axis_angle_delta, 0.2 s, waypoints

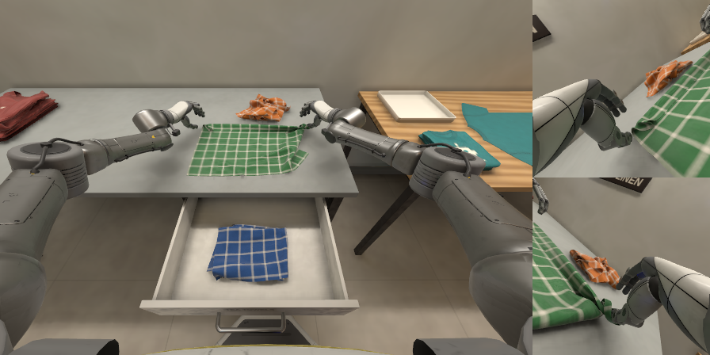R 919 -182 858, 50 29 -82, 70 42 58, 40, tips 14 23 134, 25 79 136, 7 79 136, -11 79 131. L 914 303 859, 52 -26 -82, -73 37 -58, 40, tips 14 -22 134, 25 -79 136, 7 -79 135, -11 -79 131. Base. Head 0 49. Camera 136 0 1363, 66 0 -75, 0 -100 0

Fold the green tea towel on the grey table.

right position: -0.9 -0.9 2.0; rotation: -0.37 0.93 0.01 2.2; gripper: 4.0; thumb: 0.0 -0.1 0.0; index: 0.0 0.0 0.0; middle: 0.0 0.0 0.0; ring: 0.0 0.0 0.0
left position: -0.9 0.8 2.0; rotation: 0.35 0.94 -0.01 2.2; gripper: 4.0; thumb: 0.0 0.0 0.0; index: 0.0 0.1 0.0; middle: 0.0 0.0 0.0; ring: 0.0 0.0 0.0
base: 0.0 0.0 0.0
head: 0.1 0.0
